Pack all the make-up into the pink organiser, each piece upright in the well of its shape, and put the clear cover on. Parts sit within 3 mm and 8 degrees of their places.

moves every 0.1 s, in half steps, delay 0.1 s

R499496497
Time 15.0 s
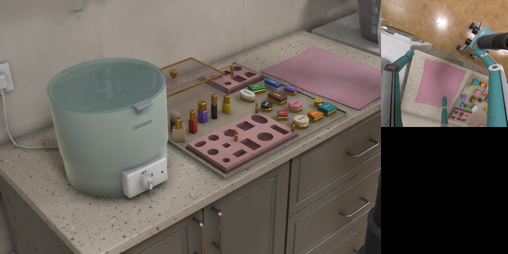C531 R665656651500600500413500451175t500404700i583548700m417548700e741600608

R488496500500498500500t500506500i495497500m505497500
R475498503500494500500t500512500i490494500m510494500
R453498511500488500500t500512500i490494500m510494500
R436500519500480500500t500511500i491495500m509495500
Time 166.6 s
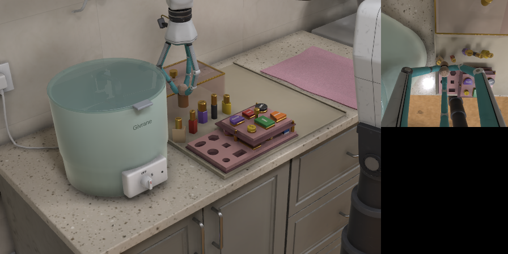C531 R490681594500600500599500516021t500482698i514508698m486508698e572619629

R579530391
R570560407498502499500
R555584426
R536590449
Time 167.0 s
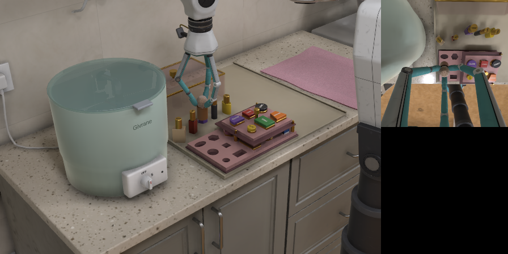C531 R502686578500600500599500515021t500482698i514508698m486508698e574625629

R521584470
R510566485
R505548492
R502528497
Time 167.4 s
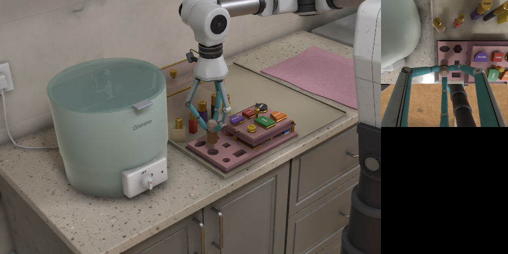C531 R505699573500600500599500515021t500482698i514508698m486508698e575631628

hold
hold
hold
hold
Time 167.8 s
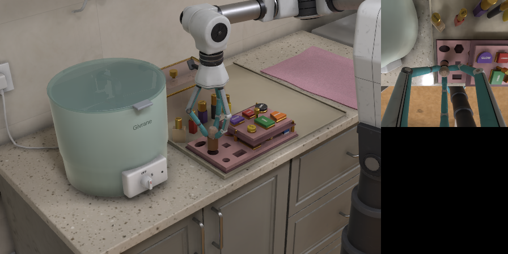C531 R506702573500600499599500515021t500482698i514508698m486508698e575632628

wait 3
R500500496502500501500
R502506497
R502510497
R501512498
R499510497t500516495i479486491m521488491
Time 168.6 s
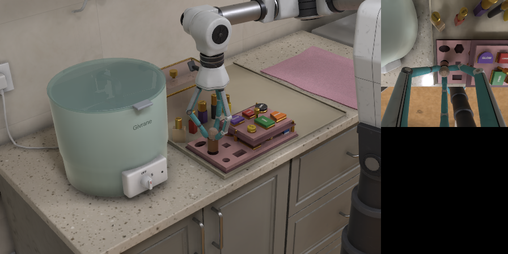C531 R506703573500600500599500515021t500482698i514508698m486508698e576633628

R499512497
R499512497
R501512498
R501512498
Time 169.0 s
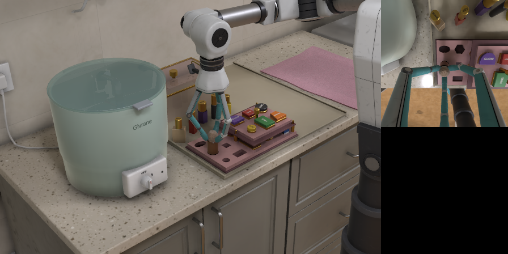C531 R506705573500600500599500515021t500482698i515508698m486508698e576634628

R501512498
R500510496
R500510496
R499508497
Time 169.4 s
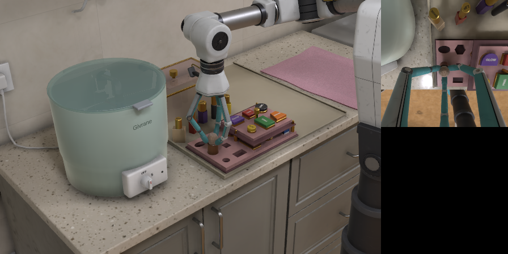C531 R506708573500600500599500515021t500482698i515508698m486508698e576635628

hold
R501504498
R499498497
hold
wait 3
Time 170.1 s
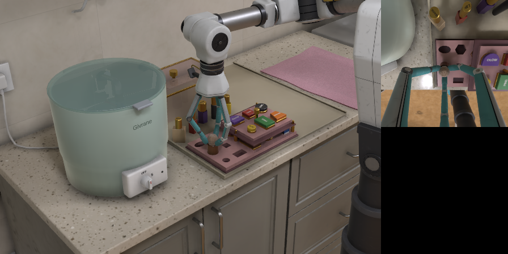C531 R506708573500600500599500515023t500481698i515508699m485508698e576635628

hold
R501500498t500511497i485491494m514491495
Rt500503499i496497499m504497499
Rt500499500i501500500m499500500
Rt500499500i501501500m499501500
R501498498t500499500i501501500m499501500
R499496497t500498500i502501500m499501500
R499488497t500496500i503502500m497502500
R499480497
